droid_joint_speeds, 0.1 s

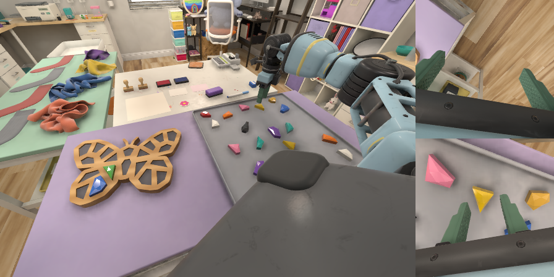R joints 118 76 -84 64 -92 92 -19, 485 -655 57, 0 0 -100, 14 -99 0, 44. L joints 15 126 40 110 128 -94 39, 414 335 286, 0 0 -100, 0 100 0, 110. Torso joints 329. Base. Head -43 46. Camera 198 -55 431, 51 -47 -72, -68 -73 0

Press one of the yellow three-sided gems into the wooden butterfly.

[0.00, 0.00, 0.00, 0.00, 0.00, 0.00, 0.00, 0.60, 0.00, 0.00, 0.00, 0.00, 0.00, 0.00, 0.00, 0.00, 0.000, 0.000, 0.000, 0.00, 0.00, 0.00]
